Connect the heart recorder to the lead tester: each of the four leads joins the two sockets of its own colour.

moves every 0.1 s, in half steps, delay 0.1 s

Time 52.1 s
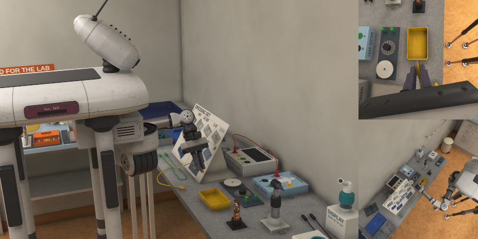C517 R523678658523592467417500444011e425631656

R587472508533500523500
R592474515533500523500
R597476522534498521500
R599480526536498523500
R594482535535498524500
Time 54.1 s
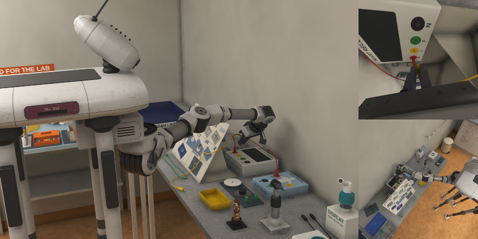C517 R570678724461576552420500440011e516624647

R497524503
hold
hold
hold
hold
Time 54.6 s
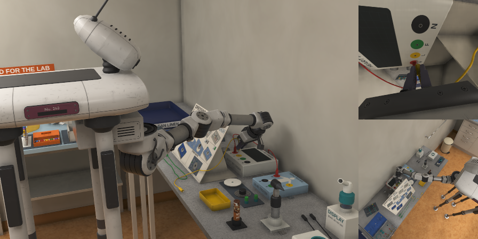C517 R569682725461576552420500440011e516626647

hold
hold
hold
hold
hold
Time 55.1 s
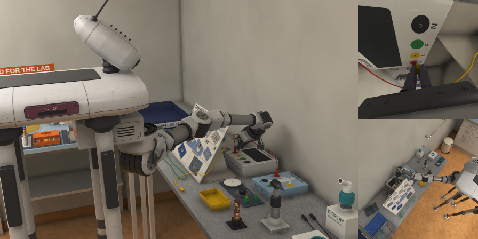C517 R569682725461576552420500440011e516626647

hold
hold
hold
hold
hold
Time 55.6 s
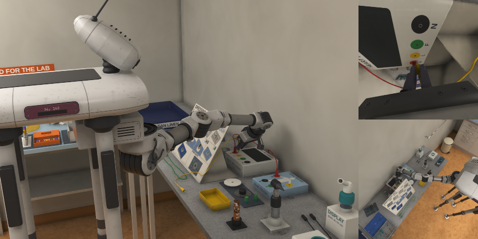C517 R569682725461576552420500440011e516626647

hold
hold
R502508501
R502516504
R502520504
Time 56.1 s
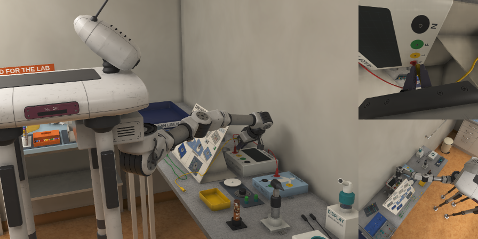C517 R569682725461576552420500440011e517626647

R500518503
R500516500
R500516500
R500518500
R500520500
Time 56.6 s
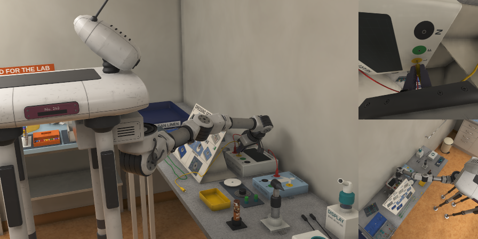C517 R570687726461576552420500440011e518629646

R500526500498500499500
R500530500496500499500
R498532499494500498500
R500536497494500498500
R500532497494500498500
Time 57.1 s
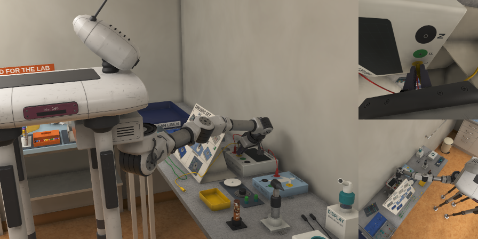C517 R570689726461576552420501440011e519631645

R500528497
R500520500496500499500
R498512499497500500500
R498504499499500502500
R498498499
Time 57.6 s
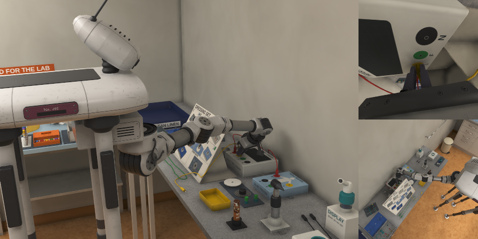C517 R570690726461576552420501440011e518631646

hold
hold
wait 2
R500496500500500503511
hold
hold
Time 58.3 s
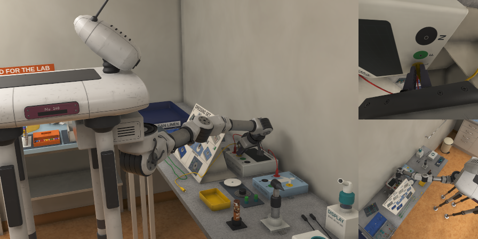C517 R570690726461576552420500440011e518631646

R498498499500500500500
R501496496
R506486492
R511464483497498497500
R515438473494494495500
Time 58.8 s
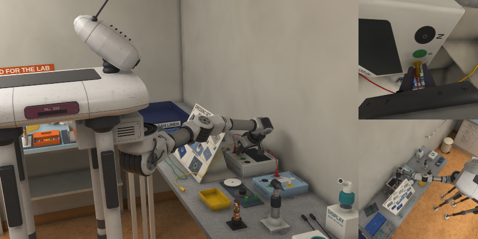C517 R570687725460576552420500440022e518629646

R506416468486484488500
R495402469476474479500
R484394476471466473508
R483392477470464467500
R484394476472462465500
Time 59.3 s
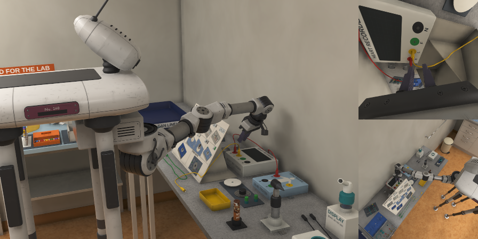C517 R570667718464587535431500428022e518619645

R480392478474462465500
R477400481477462465500e475448505
R467408490481460463500e424442540
R454424498483456465500e384448554
R441436505487454466500e359458561
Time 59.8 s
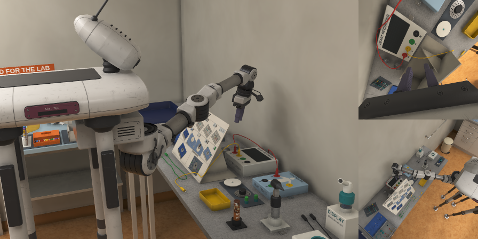C517 R564639713490599505461501408030e506604649

R430452511490452468500
R416468518495450469500
R404484526498448472500
R396498533499450476500
R395508537501450477500
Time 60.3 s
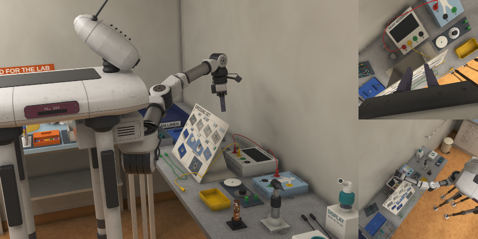C517 R544630717516599501503501400030e468599659

R395518540502450479500
R397526541504448480500
R401534542507448480500
R407544542508446481500
R413554541511446481500
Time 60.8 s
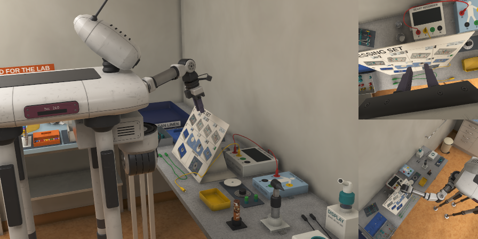C517 R519636727530594515546500411030e436604656

R420564542514446483500
R424572543516446485500
R430576543517446486500
R433582542517446486500
R437586541519448487500
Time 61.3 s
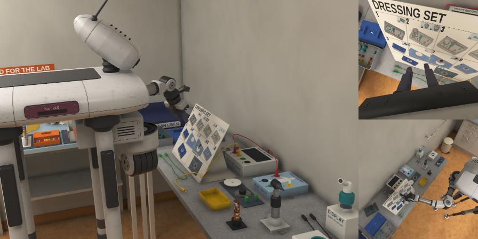C517 R501651737530587539578500438030e420610650

R438592542519448490500
R439594540521446494500
R439594540522446495500
R438592539524446497500
R436592538523446498500
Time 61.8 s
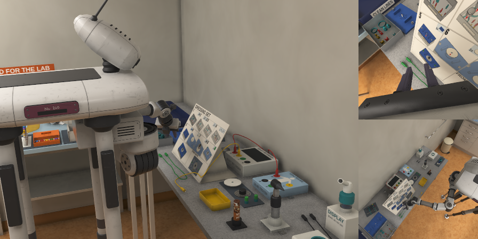C517 R483676749511575565599500484030e413619648

R441590536521450500500
R451584537517458501500
R464568533513470503500
R481546526507484501500
R490524515
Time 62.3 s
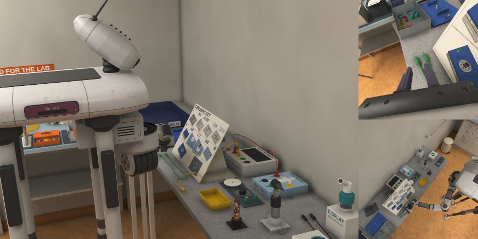C517 R472694757487565575599500517030e417632652

R496510507
hold
hold
R500500500
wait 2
R499506510
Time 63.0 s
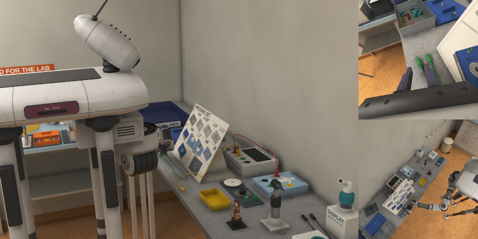C517 R471698759485564575598500519030e419635652

R499514520
R497526531
R496532536500498500500
R496528533
R496520526
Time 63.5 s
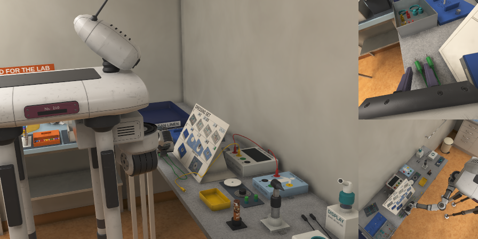C517 R470703765485564575598500520030e423638654

R497510513
R499504504
R499500502500500500470
hold
hold
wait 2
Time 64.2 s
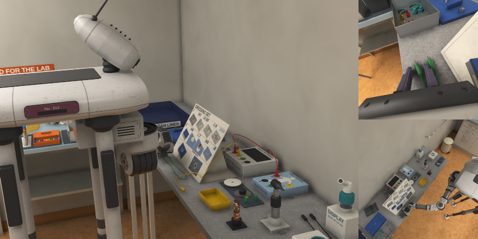C517 R469705768485564575598499520030e425641655

hold
hold
hold
hold
hold
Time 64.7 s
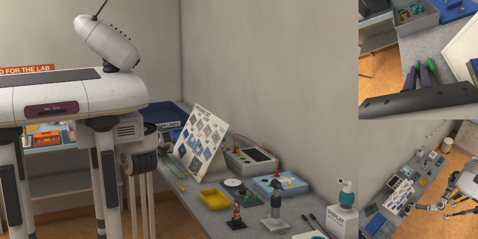C517 R469705768485564575598499520011e425641655

R502488501
R501472498499502502500
R506444490497506500500e484458497
R512428473493512499500
R524424447484526497500
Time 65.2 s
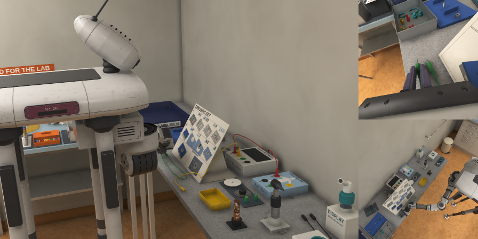C517 R470698767487565575598500518011e424637655

R536430423476536498500
R544436408472544499500
R547440404470546501500
R546444400472548502500
R545448397473550504500
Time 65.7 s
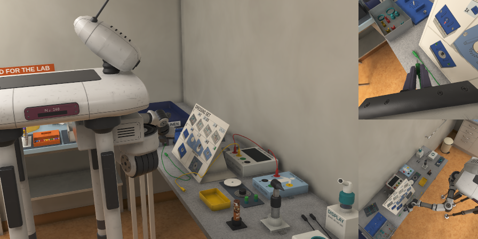C517 R480681746509579561599501485011e413621648

R545454394475550508500
R547458393477552509500
R546462390478554510500
R545464388479554509500
R543464387482554511500e495468488
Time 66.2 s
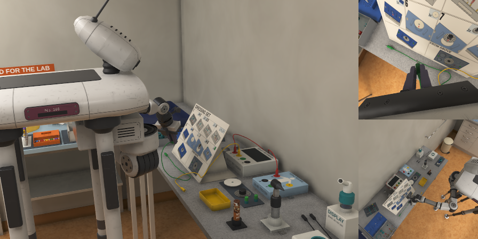C517 R492669717525591534580501440011e407610641

R542468389484554513500e502462491
R545470388486552514500
R545476388488550514500
R545476388491550513500
R543480387492548512500
